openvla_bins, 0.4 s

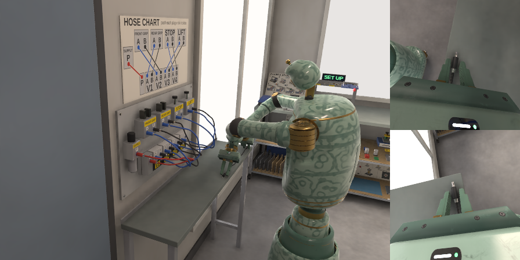R 335 108 2059, 24 55 80, 91 17 -38, 22. L 158 229 1690, -29 91 -31, -91 -16 38, 21. Base. Camera 773, 3 -95 -32

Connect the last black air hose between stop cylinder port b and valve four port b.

128 128 128 127 128 127 1 128 128 128 128 128 128 1 128 128 128
